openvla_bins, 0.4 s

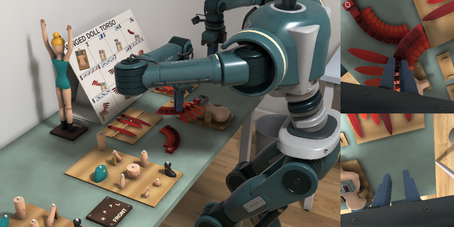R 155 -198 1867, -1 86 51, 48 -44 76, 22. L 27 -24 1664, -1 86 50, -34 -48 81, 11. Base. Camera 909, 1 -86 -50

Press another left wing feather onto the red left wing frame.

128 128 128 128 128 128 50 128 127 127 128 128 128 60 128 128 128
